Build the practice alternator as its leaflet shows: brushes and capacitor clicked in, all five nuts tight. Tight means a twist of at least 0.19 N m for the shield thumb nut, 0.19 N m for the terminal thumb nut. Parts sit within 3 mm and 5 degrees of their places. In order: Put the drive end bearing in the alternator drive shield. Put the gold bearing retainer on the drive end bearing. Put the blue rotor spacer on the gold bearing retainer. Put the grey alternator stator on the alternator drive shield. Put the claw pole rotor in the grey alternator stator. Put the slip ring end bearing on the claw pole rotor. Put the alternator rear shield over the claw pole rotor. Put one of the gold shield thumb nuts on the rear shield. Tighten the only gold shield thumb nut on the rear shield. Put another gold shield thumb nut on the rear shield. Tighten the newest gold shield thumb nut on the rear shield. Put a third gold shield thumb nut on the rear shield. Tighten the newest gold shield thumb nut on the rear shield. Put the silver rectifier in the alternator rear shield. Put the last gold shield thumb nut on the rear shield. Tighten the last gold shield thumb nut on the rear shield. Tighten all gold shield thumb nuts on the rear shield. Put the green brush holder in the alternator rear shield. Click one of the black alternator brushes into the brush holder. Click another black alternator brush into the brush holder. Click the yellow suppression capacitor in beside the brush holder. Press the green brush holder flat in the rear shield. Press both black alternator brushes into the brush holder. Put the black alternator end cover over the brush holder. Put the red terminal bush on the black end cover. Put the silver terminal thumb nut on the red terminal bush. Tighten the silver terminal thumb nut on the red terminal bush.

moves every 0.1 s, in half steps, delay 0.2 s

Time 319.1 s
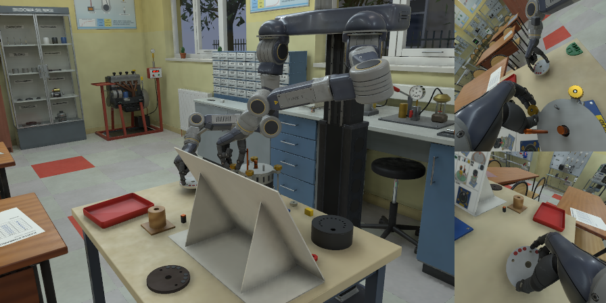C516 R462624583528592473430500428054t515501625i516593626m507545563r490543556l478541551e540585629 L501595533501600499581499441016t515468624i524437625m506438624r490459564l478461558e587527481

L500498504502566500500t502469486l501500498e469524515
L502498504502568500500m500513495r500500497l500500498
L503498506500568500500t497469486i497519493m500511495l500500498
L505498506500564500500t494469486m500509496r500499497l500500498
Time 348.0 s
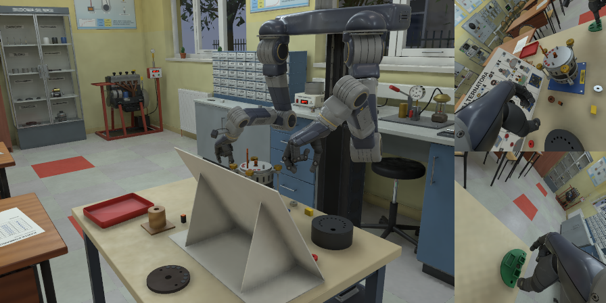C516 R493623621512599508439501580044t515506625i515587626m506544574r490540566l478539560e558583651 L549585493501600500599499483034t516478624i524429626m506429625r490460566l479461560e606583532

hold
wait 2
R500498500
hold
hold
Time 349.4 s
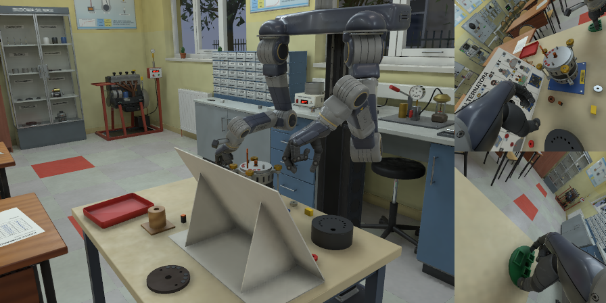C516 R493630620511599509439500580040t515509625i515584626m506544574r490540566l478539560e559583651 L549585493501600500599499483034t516478624i524429626m506429625r490460566l479461560e606583532

Rt501507499i501493499m500500498r500500498l501500498
Rt501514498i501486498m500500497r500500497
Rt501516498i501484498m500500497r500500497l501500497
R502498502t502518497i502482497m500500497r500500497
R502494502t502518497m500500497r500500497l501500497
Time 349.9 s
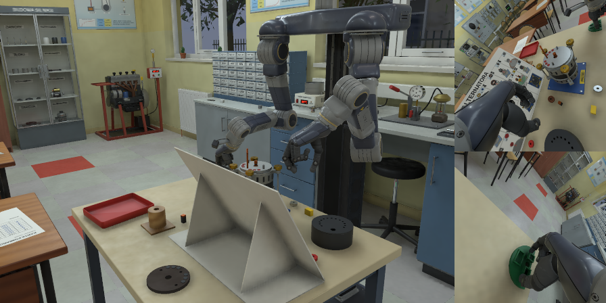C516 R493630620511599509439500580032t514515624i515579625m506544572r490540564l479539558e559583651 L549585493501600500599499483034t516478624i524429626m506429625r490460566l479461560e606583532

R500488502m500500497r500500497
R500478500m500500497r500500497l500500498
R502466498500496500500i501482497m500500497r500501497l500500498
R505456490498490500500
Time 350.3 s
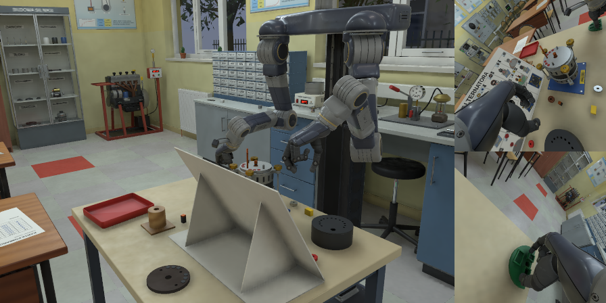C516 R493629620511599509439500579031t515515624i516579625m506544568r490540560l479539555e558583651 L549585493501600500599499483034t516478624i524429626m506429625r490460566l479461560e606583532

R510456475496474500500m500500497r500501498l500501498
R515460461494458499500
R518460449492444499500
R521456440490434501500t501518497m500501498r499501499l500501499
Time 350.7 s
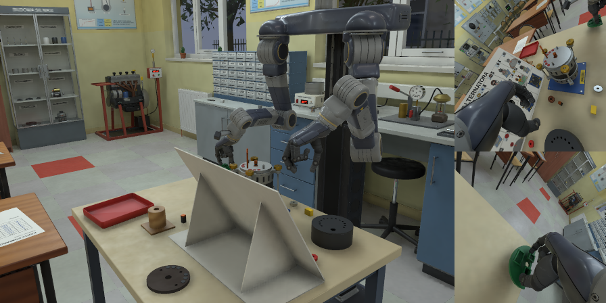C516 R494621617510599508432501573031t515515624i515579625m506544565r490541558l479540553e558583652 L549585493501600500599499483034t516478624i524429626m506429625r490460566l479461560e606583532

R524452436490430501500
R524452436492430501500
R524454436492430501500r500502499l500501499
R524454434492430501500
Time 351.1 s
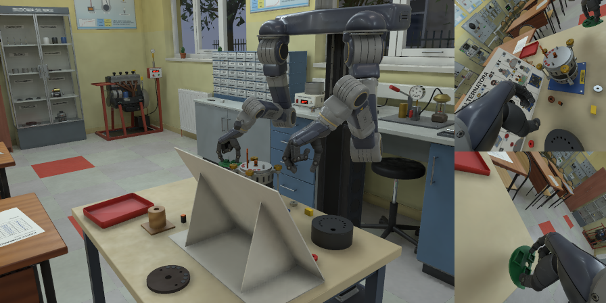C516 R499610602506600506404504527032t515515624i515579625m506545563r490542557l478541551e559582658 L549585493501600500599499483034t516478624i524429626m506429625r490460566l479461560e606583532

R524452436494430501500
R524452436494430503500
R524452436494430503500
R524452436494430503500
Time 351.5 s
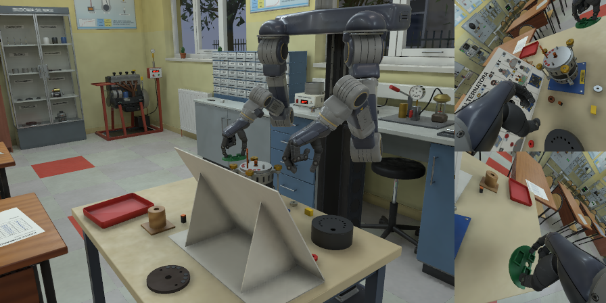C516 R504600588502600504403503475032t515515624i515579625m506545562r490543556l478542551e556582657 L549585493501600500599499483034t516478624i524429626m506429625r490460566l479461560e606583532

R522452436496428504500
R522454436496428504500
R524454436497430506500
R523452438497430506500
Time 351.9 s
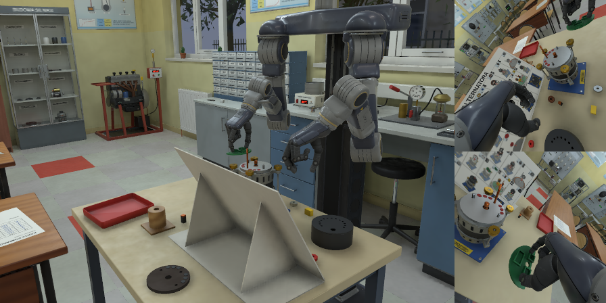C516 R508590573498600500430499429032t515515624i515579625m506545562r490543556l478542551e550585648 L549585493501600500599499483034t516478624i524429626m506429625r490460566l479461560e606583532

R523452438497430506500
R521452438499430506500t500518497
R522454436501430506500
R522454436501430508500
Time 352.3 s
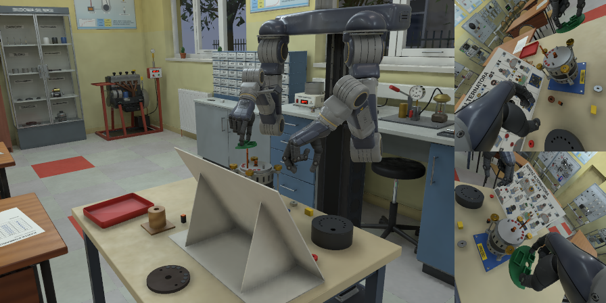C516 R513580558494600497476496403032t515515624i515579625m506545562r490543556l478542551e539585631 L549585493501600500599499483034t516478624i524429626m506429625r490460566l479461560e606583532

R523452438499430508500
R523454440501432506500
R521464448501442506500
R516478459501454506500
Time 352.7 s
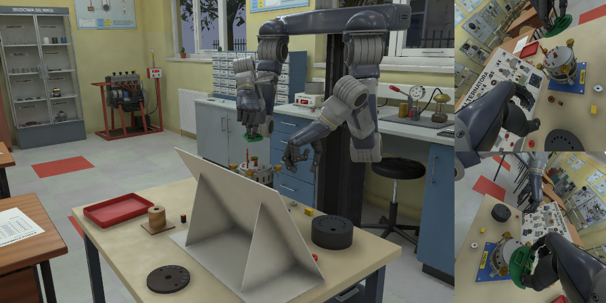C516 R517571545491599495523497403032t514515624i515579625m506545562r490543556l478542551e529581616 L549585493501600500599499483034t516478624i524429626m506429625r490460566l479461560e606583532

R510508475502468504500
R507538485500480502500
R505566494
R500580502498498500500
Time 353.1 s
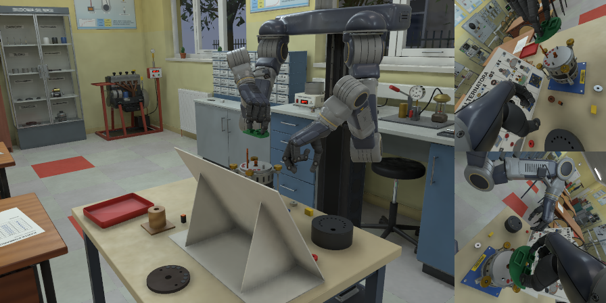C516 R520568535488599493557501418032t514515624i515579625m506545562r490543556l478542551e523575606 L549585492501600500599499483034t516478624i524429626m506429625r490460566l479461560e606583532

R499572506
R500550504
R500524502
R502506502
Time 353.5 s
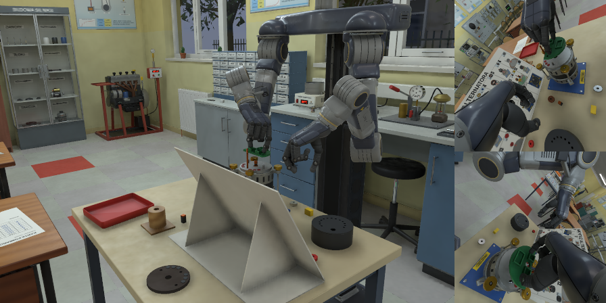C516 R521584535489599493559501419032t514515624i515579625m506545562r490543556l478542551e527580614 L549585493501600500599499483034t516478624i524429626m506429625r490460566l479461560e606583532

hold
hold
hold
hold
hold
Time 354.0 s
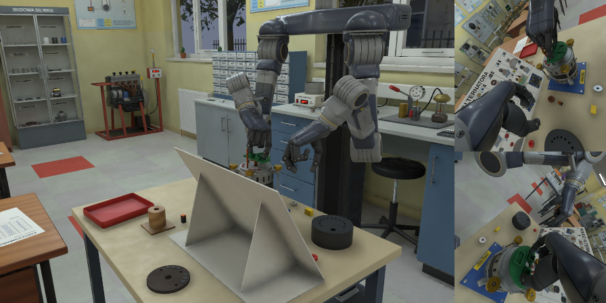C516 R521586535488599492559501419032t514515624i515579625m506545562r490543556l478542551e528580615 L549585493501600500599499483034t516478624i524429626m506429625r490460566l479461560e606583532

R500498504
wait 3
R502500504500500498500
R504504504503500494500
R502508504503500494500
R500508504
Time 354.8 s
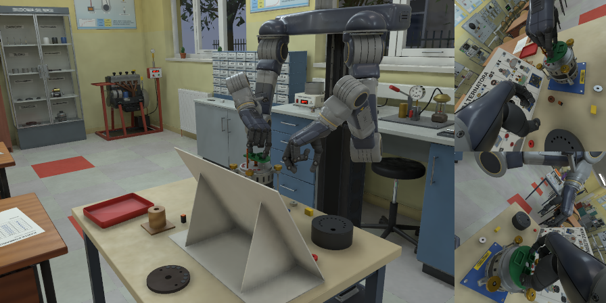C516 R521586535489599492559500419032t514515624i515579625m506545562r490543556l478542551e528580615 L549585493501600500599499483034t516478624i524429626m506429625r490460566l479461560e606583532

R500508504
R502508504
R502508502
R500508502
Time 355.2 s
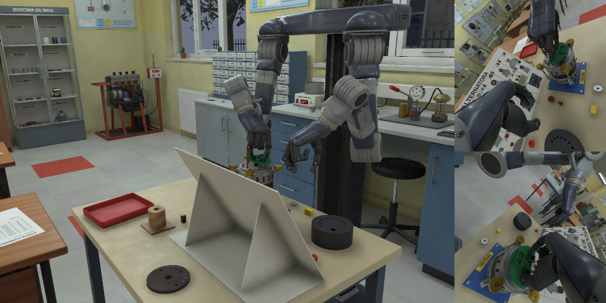C516 R521588535492599494559500419032t514515624i515579625m506545562r490543556l478542551e528581616 L549585493501600500599499483034t516478624i524429626m506429625r490460566l479461560e606583532

R500508502
R502508502
R502506502
R502502504500498500500
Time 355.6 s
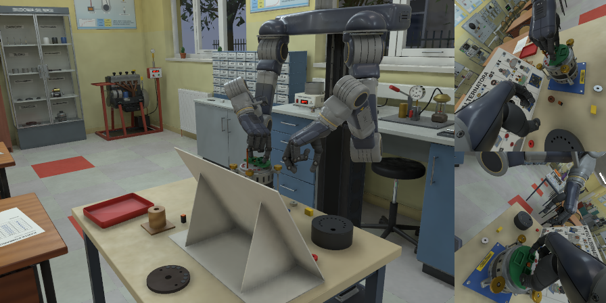C516 R521590535492599494559500419032t514515624i515579625m506545562r490543556l478542551e529581617 L549585493501600500599499483034t516478624i524429626m506429625r490460566l479461560e606583532

hold
hold
Li500499500
Lt499503501i499494501m500504498
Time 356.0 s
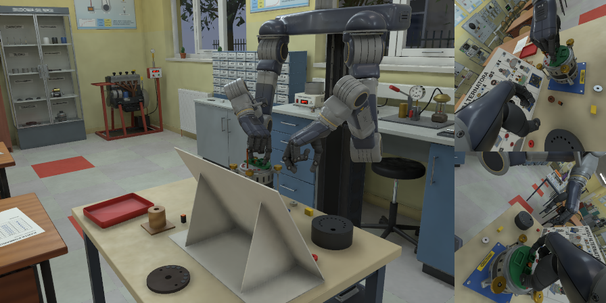C516 R521591535492599494560500420032t514515624i515579625m506545562r490543556l478542551e529581617 L549585493501600500599499483034t516478624i524429626m506429625r490460566l479461560e606583532

Lt499514502i497483502m499517487
Lt500525501i496477501m499526469
Lt500528498i495473497m500522461
Lt500520496i494482496m501509470
Lm501501481
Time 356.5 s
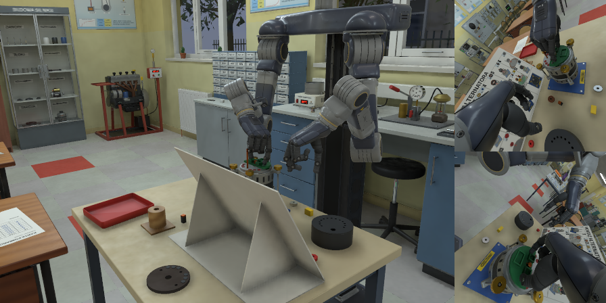C516 R521591535492599494560500420032t514515624i515579625m506545562r490543556l478542551e529581617 L549585493501600500599499483052t515497626i520408627m505452601r490460566l479461560e606583532

Lm500500491
Lt500502500
Rt502514498i502485498 Lt500493502i500503501
R500500502t501505500i501494500 L499502506500506500500t500482502i500511502
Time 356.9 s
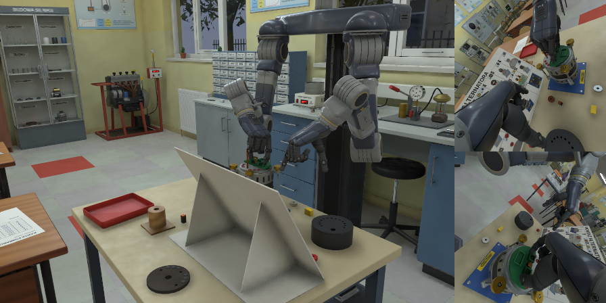C516 R521591535492599494560500420032t514515624i515579625m506545562r490543556l478542551e529581617 L549585493501600500599499483071t515512623i515394624m506456575r490460566l479461560e606583532

R500496502t500499500i500501500 L497508510500512500500t500484501i500511501
R500476504t500498500i500502500 L495510510500514500500t500489500i500513500
R498448502500502500500t500497500i500503500 L493510511500516500500t500491500i500511500
R490422497500508498500t500495500i500504500m500500501r500499501l500500501e480480456 L493512513500520500500t500487500i500512500
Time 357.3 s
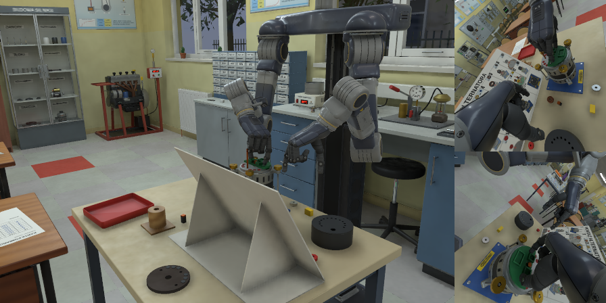C516 R521590535492599494560500420033t514515624i515580625m506545562r490543556l478542551e529581617 L548586493501600500598499479051t515497625i515405626m506457575r490460566l479461560e606583532

R478410494498514498500t500495500m500499506r500498504l500498504e475472446 L493516513500524500500t500488500i500512500
R455420488498530496500r500499503l500499503 L491520515500528500500t500490500i500512500
R431444480501544494500t501505500i501497500m500499510r500498509l501498508 L490520517500530500500t500492500i500512500
R410470474501556494500t501513500i501488500 L490520517500530500500t500500499i500503500
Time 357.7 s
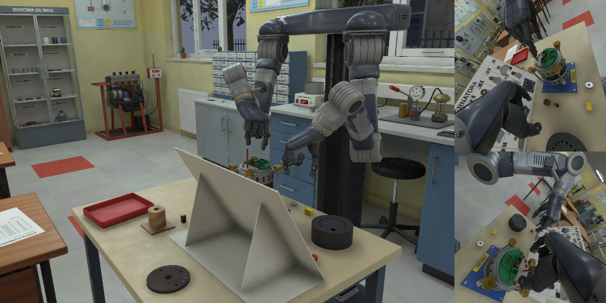C516 R517573534492599494553499415040t514509624i515585625m506544566r490542558l478541553e523576606 L547590496501600500593499462028t515482625i515422625m506457575r490460566l479461560e606583531

R398488469499564494500i500488500 L488522517500530500500t501488497i501514497m500500498r500500499l500500498
R394496469499568494500t500510500i500488500 L488522519500532502500t500496500i499504500m500499500r500500501l501500500
R394496469498568496500t500499500i500498500 L490522519500532502500t500498501r500500501l500500501
R394496469500568496500t500505499i500493499m500500499r500500499l500500499 L490524519500532500500t500496499i500505499m500499500r500499500l500500501
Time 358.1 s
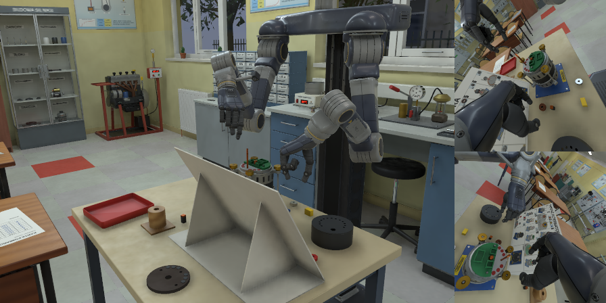C516 R497568528496600497512497401023t515520624i515574625m506543574r490540566l479539560e518571601 L544595499501600500581499442013t515473623i516434624m506457573r490460565l479461559e605582529

R394500467500570496500t500503500i500496500m500501500r499500500 L490526517500530500500t500501500i500499500m500500501r499500500e499494484
R400512469500566498500r500500501 L490528517500530500500t500501500r499500500
R412528472500558498500i500499500m500500501r500500501l501500500 L491530515500530500500r500501500
R431556480502544500500t501508498i501491498m500500499r500500498l501500499 L491532515500526500500i500499500r501500500
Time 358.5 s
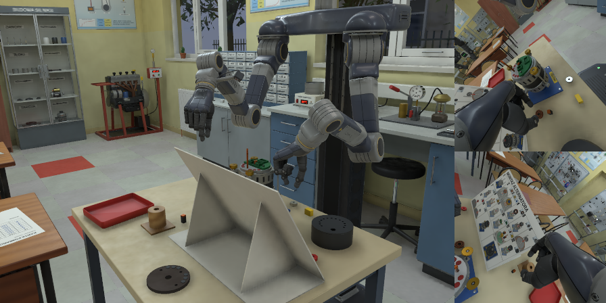C516 R474568520499600499461499408016t515525624i515568625m506544574r490540566l478539559e514565595 L542600503500600500565500424011t515472624i515435625m506456574r490460566l479461560e605582527

R453584488502532500500t500501500i499500500m500500501r500500499l500500501 L493534515500522500500m500500499
R476602496500518502500 L495538514500518500500
R492610499m500500501r500500501 L497540510500514502500
R500614502 L497540508500510502500
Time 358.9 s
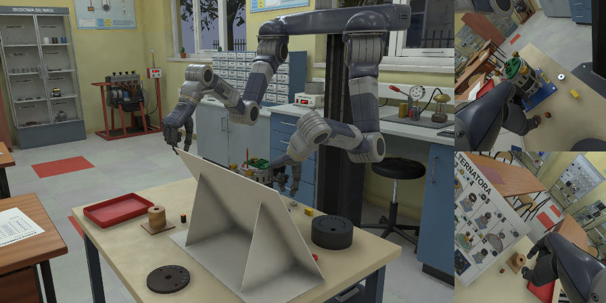C516 R461581516501600501435501424011t516528624i515564625m506544574r490540565l479539559e514566596 L540608505501600500550500413014t515474624i515433625m506456574r490460566l479461560e604581526

R502612504 L497538506500508500500
R502610504 L500532504
R502602502 L500524502
R504580502 L502520502
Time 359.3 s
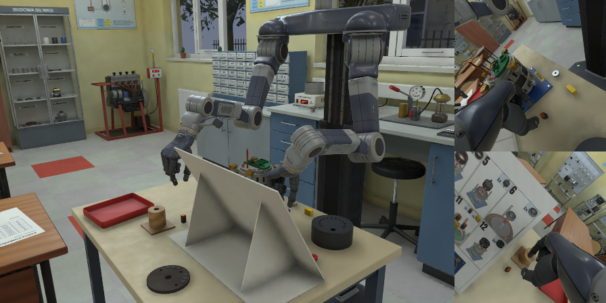C516 R460606516500600501435501424014t515526624i515567625m506544575r490540566l478539560e518571601 L539617506500600500543500410014t515474624i515433625m506456574r490460566l479461560e604582527

R504554502 L502518502
R502530504 L502512502
hold
hold
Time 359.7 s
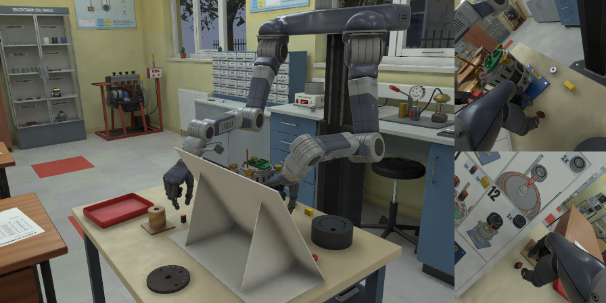C516 R460621516500600500435500424014t515526624i515567625m506544575r490540566l478539560e519572602 L539621506500600500543500410014t515474624i515433625m506456574r490460566l479461560e604582528

hold
hold
R502514500500498498500 L500516502500502500500
R504530498498496498500 L500532502
R502534500498496500500 L500534502
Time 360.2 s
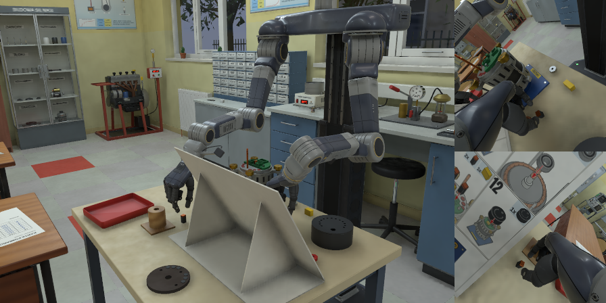C516 R460622516500600500435500424014t515526624i515567625m506544575r490540566l478539560e519572602 L539622506500600500543500410014t515474624i515433625m506456574r490460566l479461560e604582528

R502526502t500505500i501496500 L502526502t500497500i499503500
R502512502i501495500 L502514502t500496500i500504500
R502502502t500505500i501495500 Lt500496500
Rt500504500i500495500 Lt500496500i500504500
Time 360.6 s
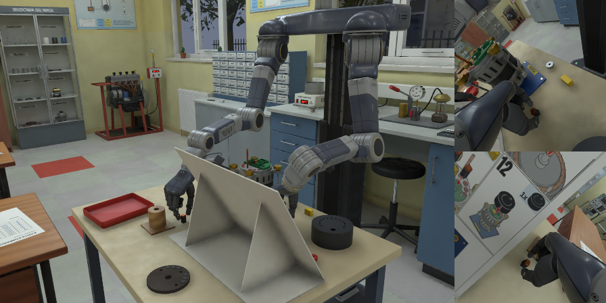C516 R461629515501600500437500423013t515527624i515566625m506544575r490540566l478539560e519572602 L539629506500600501542500409013t515473624i515434625m506456574r491460566l479461560e604582529

Rt500504500i500495500 Lt500497500i500504500
Rt500504500i500495500 Lt500497500i500504500
Rt499505500i500497500 Lt500497500i501504500
Rt500505498i501494498m500500499r500500499l501500499 Lt500496500i501504500
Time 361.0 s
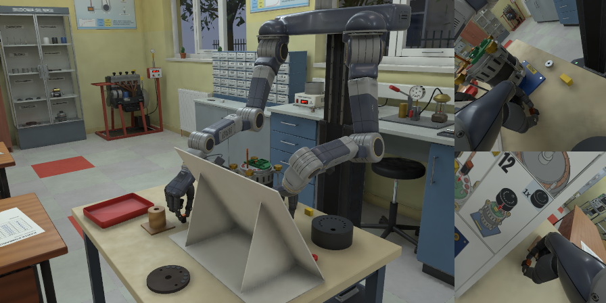C516 R461629515500600500437500423003t515533625i516559626m506544575r490540566l478539560e519572602 L539629506500600500542500409005t515468624i515439625m506456574r490460566l479461560e604582529

Rt501512496i502488495m500500497r500500497l501500497 Lt500501500i500501500
Rt502516494i503483493 Lt501494498i501506498m500500499r500500499l500500499
Rm500500497r500500497l501500497 Lt501488496i502512495m500500497r500500497l500500497
Rt502517494i503484494m500500497r500500497l501500498 Lt502483494i503515494l501500497
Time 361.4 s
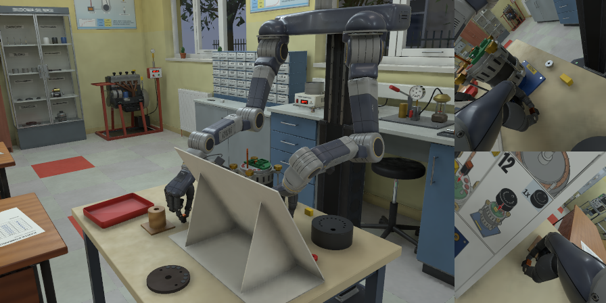C516 R461629515500600500437500423002t515534624i516558625m506544573r490540565l479539559e519572602 L539629506500600500542500409003t515467625i516441626m506456574r491460566l479461560e604582529

Rm500500497l501500498 Li502514494m500500497r500500497
R502496502m500500497r500500497l500500498 L502496502m500500497r500500497l501499498
R500492502 L502492502i501515495m500500497l500500498
R500486502m500500497r500501497l500500498 L500486502m500500497r499500497l500500498
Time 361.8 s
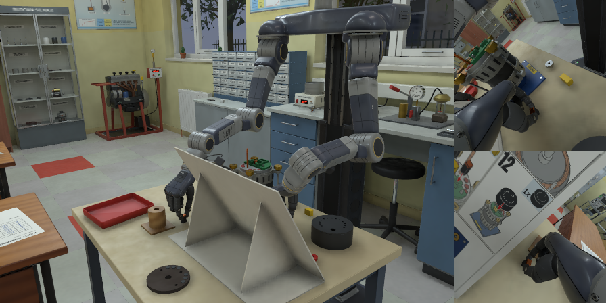C516 R461629515500600500437500423001t515535624i516558625m506544570r490540561l479540556e519572602 L539629506500600500542500409001t515465624i517443625m506456571r491460563l479461557e604582529

R502478504500498500500 L500478502m500500497r499500497l500500498
R507476517500488500500m500500497r500501498l500501498 L500462502
R511474531500476500500 L502444502i503515494m500500497r500499498l500499498
R518464546500462500500m500500497r500501499 L500422504500502500500
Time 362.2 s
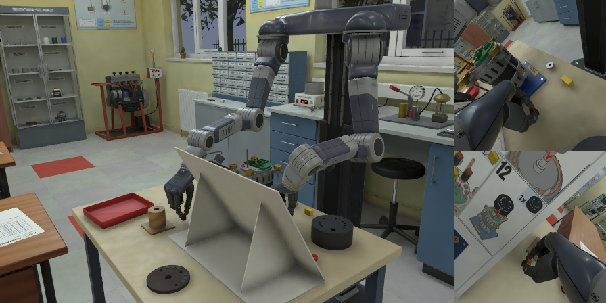C516 R461626515500600500437500422001t515535624i517558625m506544566r490540558l479540553e519572602 L539626506500600500542500409001t515465624i516443625m506456567r490460559l479460554e604582529

R523454560500450500500 L497406508500504500500
R526446573500438500500t503516494m500501498r499501499l500501499 L493398513500514500500m500499498r500499499l500499498e490478449
R529440581500430498500 L486398523500524500500e490464427
R531438583500428498500 L477406534500540500500e482448408
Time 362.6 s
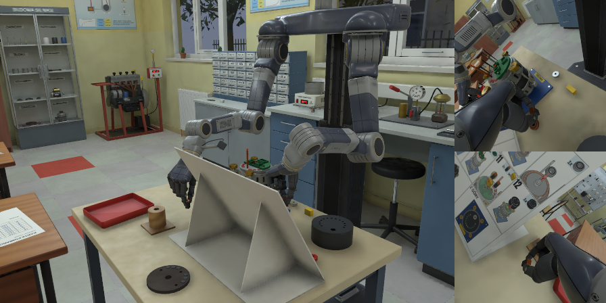C516 R465618526500600500465500406001t515535624i517558625m507544563r490541557l478541552e520577613 L538608507500600500540500408001t515465624i517443625m506456564r490459558l478459552e602580522

R531438583500428498500r500501499 L470418546500556500500r500499499e469432399
R531438581500428498500 L465434551500564498500e450422407
R531436583500426498500 L461444557502568498500e432416424
R531436585502426498500 L459448559502570500500e419412439
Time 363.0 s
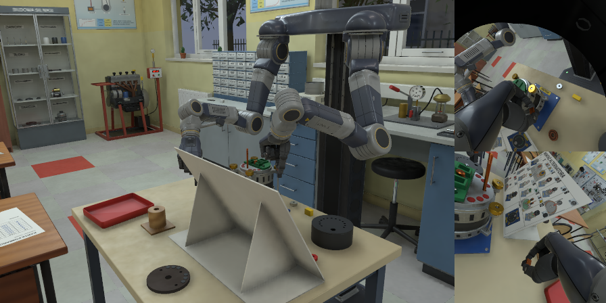C516 R472604544500600499517499402001t516535624i517558625m507545562r490542556l478542551e517578618 L533588515500600499507499400001t515465624i517443625m506455563r490458556l478458551e596566502

R529438581502430498500 L461450557502568500500e413410456
R523450564502444498500 L470458548502556500500e424420473
R518462546500460498500e453482532 L477466536502542502500e439434487
R517468538502466498500e436476563 L479472530500536502500e446440495
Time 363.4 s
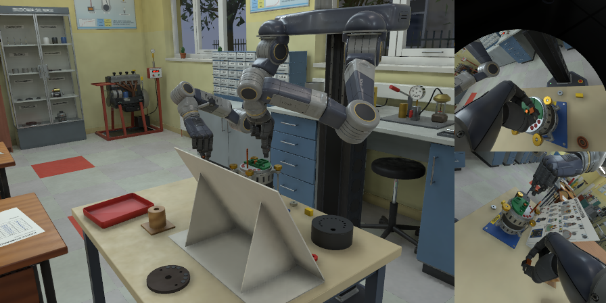C516 R477593559500600499560500420001t516535624i517558625m507545562r490543556l478542551e512576619 L525579525500600500462500407001t515465624i517443625m506455563r490458556l478458551e582552494

R515474539502470498500e436470567 L479476532500538500500e444440503
R513478539502470498500e445468557 L477484536500542500500e439440511
R511492531502476498500e458472547 L479504534502540500500e446448515
R506512519500486498500e477484536 L486534525502528500500t503484495r499499499e463464513
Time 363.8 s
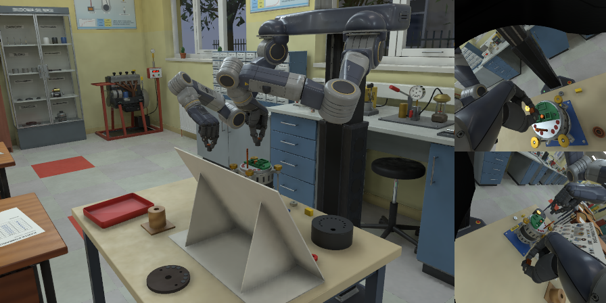C516 R481585569500600499581500442001t516535624i517558625m507545562r490543556l478542551e499570633 L519572533500600500432500426001t515465624i517443625m506455563r490458556l478458551e566534493

R505522508500494498500e492494523 L493552511500516500500e479478508
R504512502 L500552504e490486503
L504538500500502502500e496490500
hold
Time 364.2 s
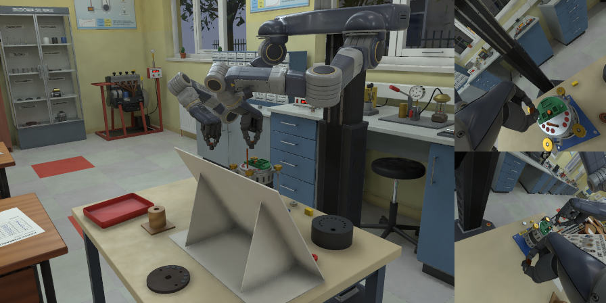C516 R482587573501600500587499450001t516535624i517558625m507545562r490543556l478542551e496568639 L516580538501600500420500440001t516465624i517443625m506455563r489457556l478458550e561528495

L502502500
hold
hold
hold
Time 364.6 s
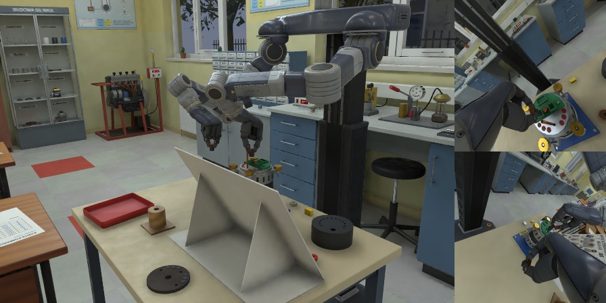C516 R482587572501600500587499450001t516535624i517558625m507545562r490543556l478542551e496568638 L516583538500600500420500440001t516465624i517443625m506455563r489457556l478458550e561528494

hold
R504500498
hold
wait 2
Rt503516495 L502500500502500498500
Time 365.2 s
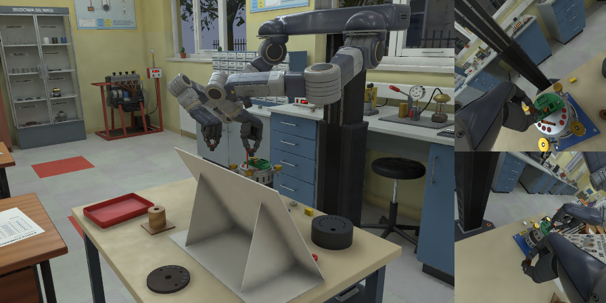C516 R483588572501600500587499450001t516535624i517558625m507545562r490543556l478542551e496568638 L516583538500600500420500440001t516465624i517443625m506455563r489457556l478458550e561528494

L502502498508496495500e498500502
L502504496513494493500
L502504496510494495500e498496500
L502506498508496497500
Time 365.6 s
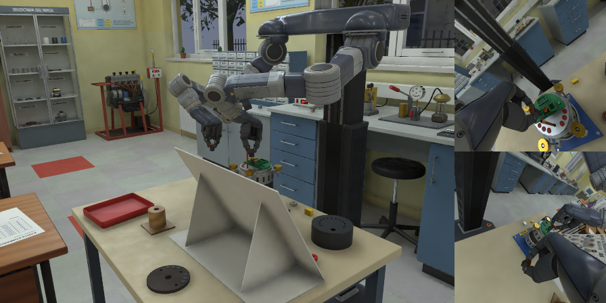C516 R483588572501600500587499450001t516535624i517558625m507545562r490543556l478542551e496568638 L516584538502600504421504439001t516465624i517443625m506455563r489457556l478458550e561528494

L502508498504496498500t504485495
L504510500
L502510502
L502510502
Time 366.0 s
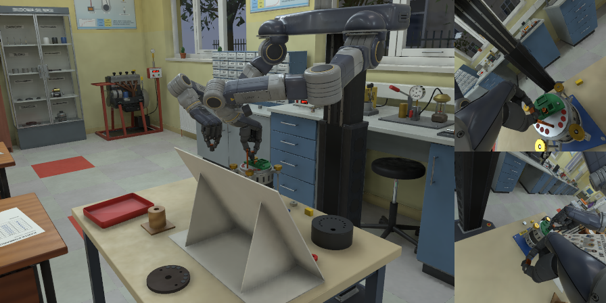C516 R483588572501600500587499450001t516535624i517558625m507545562r490543556l478542551e496568638 L516585537505599509423509437001t517465624i517443625m506455563r489457556l478458550e561528494

L502510500
L504512500
L504514500
L502516498
